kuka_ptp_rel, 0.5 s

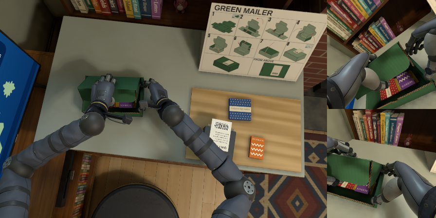R joints 56 28 -64 88 49 -50 67, 626 -10 245, -4 58 -81, 100 2 -4, 84, tips 15 -4 124, 22 94 126, 4 96 125, -13 96 121, -28 97 106. L joints 49 25 -53 104 12 -85 56, 616 96 286, 24 1 -97, -97 -5 -24, 63, tips 17 -16 125, 20 -94 126, 4 -95 126, -12 -93 122, -28 -92 108. Torso joints 652. Base. Camera 351 -127 1214, 24 3 -97, 11 -99 0

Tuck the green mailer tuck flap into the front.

R: GRIP(81.2)
R: SET_thumb({thumb_x 0.3, thumb_y 1.6, thumb_z 0.1})
R: SET_index({index_x -0.4, index_y 1.2, index_z 0.1})
R: SET_middle({middle_x 0.0, middle_y -0.2, middle_z 1.0})
L: PTP_REL {A1 -3.36, A2 1.89, A3 -2.01, A4 4.97, A5 -8.70, A6 2.74, A7 3.56}
L: GRIP(41.0)
L: SET_thumb({thumb_x -1.4, thumb_y -6.2, thumb_z -4.1})
L: SET_index({index_x 1.0, index_y 7.2, index_z -2.8})
L: SET_middle({middle_x -0.4, middle_y 6.8, middle_z -1.3})
L: SET_ring({ring_x 0.4, ring_y 1.2, ring_z -0.3})
L: SET_little({little_x 0.1, little_y 8.0, little_z 1.0})
